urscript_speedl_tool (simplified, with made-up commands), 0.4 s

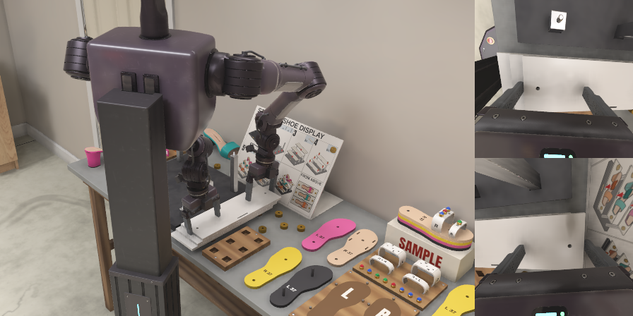R 89 1052 1679, -10 99 -9, 72 14 68, 110. L -105 1052 1500, 10 99 9, 73 -14 67, 110. Base. Camera 1106, 0 48 88, 100 -1 0

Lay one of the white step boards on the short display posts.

right: speedl(in_tool([-0.002, -0.038, -0.088, -0.02, 0.01, 0.09]), a=5)
right: rq_move(0)
left: speedl(in_tool([0.021, -0.001, -0.094, 0.00, 0.00, 0.07]), a=5)
left: rq_move(0)
set_base([0.000, 0.000, 0.000])
